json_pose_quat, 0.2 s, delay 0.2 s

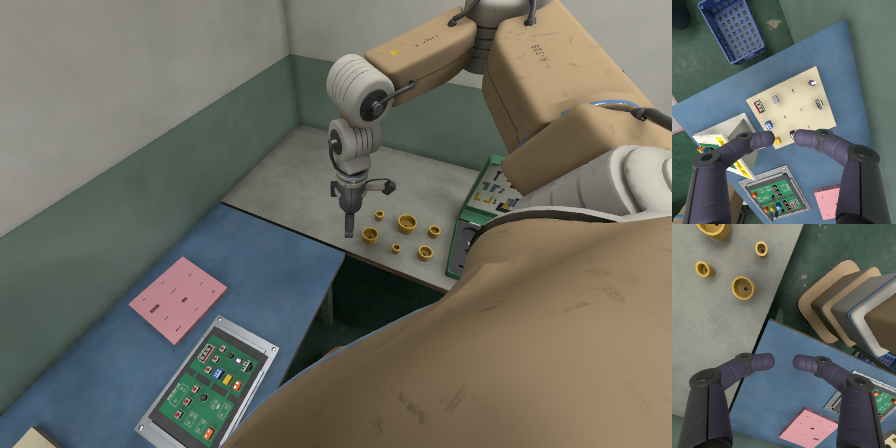R 318 -292 201, 0 0 -100, -74 67 0, 18, tips 0 -18 130, 0 17 131. L 299 527 187, 0 0 -100, 100 6 0, 19, tips 0 18 130, 0 -17 130. Base. Head -40 53. Camera 73 -47 659, 46 -39 -80, -64 -77 0
{"right": {"position": [0.318, -0.292, 0.201], "rotation": [0.001, 0.404, -0.915, -0.001], "gripper": 0.018, "thumb": [0.000, -0.018, 0.130], "index": [0.000, 0.017, 0.131]}, "left": {"position": [0.299, 0.527, 0.187], "rotation": [0.000, -0.684, -0.729, 0.002], "gripper": 0.019, "thumb": [0.000, 0.018, 0.130], "index": [0.000, -0.017, 0.130]}, "base": [0.000, 0.000, 0.000], "head": [-0.697, 0.918]}

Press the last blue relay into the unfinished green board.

{"right": {"position": [0.318, -0.291, 0.201], "rotation": [0.002, 0.404, -0.915, -0.001], "index": [0.000, 0.017, 0.130]}, "left": {"position": [0.299, 0.527, 0.186]}, "base": [0.000, 0.000, -0.013], "head": [-0.695, 0.918]}
